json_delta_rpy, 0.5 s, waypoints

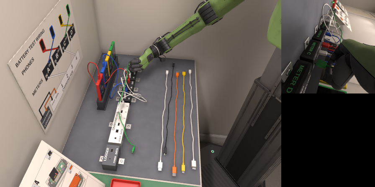R 349 -544 67, 80 -50 -34, 56 82 12, 0, tips 18 38 105, 19 52 107, 7 44 64, -10 41 57. Base. Camera 720 280 824, -33 -61 -73, -88 47 0

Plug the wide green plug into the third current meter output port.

{"arm": {"position": {"x": -1.9, "y": 2.8, "z": -4.3}, "rotation": {"roll": -1.3, "pitch": 1.2, "yaw": -0.3}, "thumb": {"thumb_x": 1.8, "thumb_y": 10.6, "thumb_z": -5.7}, "index": {"index_x": 2.6, "index_y": -10.7, "index_z": -6.8}, "middle": {"middle_x": 0.0, "middle_y": 0.4, "middle_z": -0.9}, "ring": {"ring_x": 0.0, "ring_y": 0.4, "ring_z": -0.4}}}
